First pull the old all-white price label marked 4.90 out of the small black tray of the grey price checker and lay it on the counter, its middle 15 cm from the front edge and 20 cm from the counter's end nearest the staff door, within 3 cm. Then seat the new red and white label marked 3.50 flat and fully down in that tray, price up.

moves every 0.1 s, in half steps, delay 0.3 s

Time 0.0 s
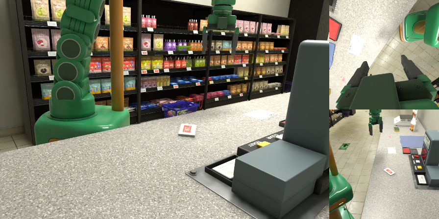C515 R552516484501600500401501512094e488426481

hold
R498502493500498500500
R496504480499496499500
R493510459496492499500
R488516436493486499500
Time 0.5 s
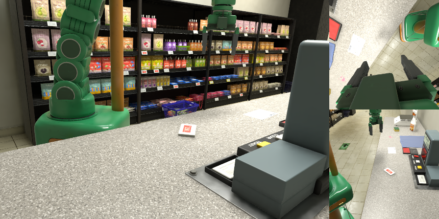C515 R552516484501600500401501512094e488426481

R482520417493482499500
R482522406491482498500
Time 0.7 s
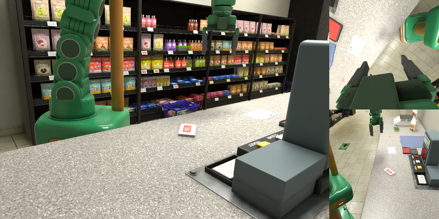C515 R552517481502600499400502510094e487426480

R483524399490480496500e481508443
R483524399490478496500e481512440
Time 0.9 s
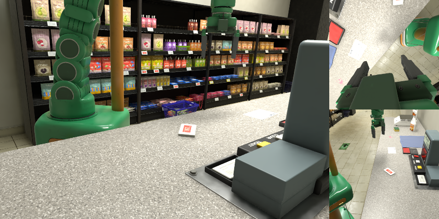C515 R550519473502600497400502504094e487426477

R481526401490480499500e483512444
R480526399489480498500e484514449
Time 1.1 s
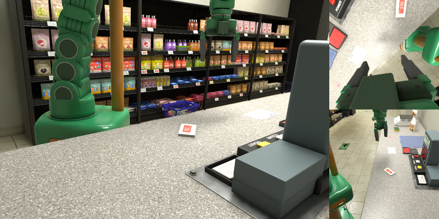C515 R548522462503600494400503497094e485427472

R483526399490480496500
R483526399490480499500
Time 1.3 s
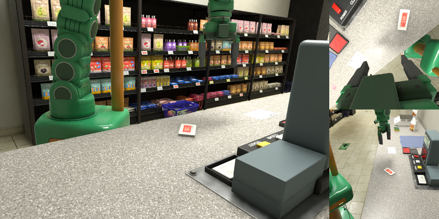C515 R546525448505599490401504486094e481429462

R483526399490480499500
R483526399490478496500
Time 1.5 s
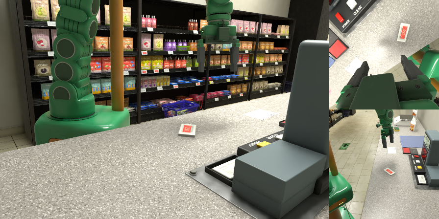C515 R544527440507599488402505481094e480429458

R481526401490478496500e478520440
R481526401489480498500e478524440
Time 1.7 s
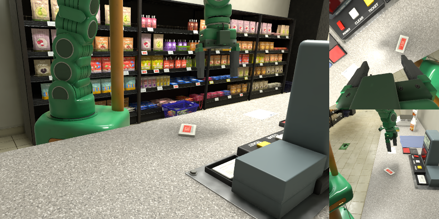C515 R542530429508599485404504473094e478431452

R484526400489480498500
R483524399489480498500
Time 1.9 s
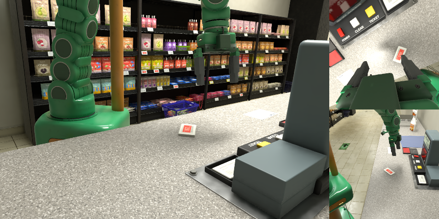C515 R540533418511598482406504465094e476433446

R483524399490480496500
R487524400490478496500
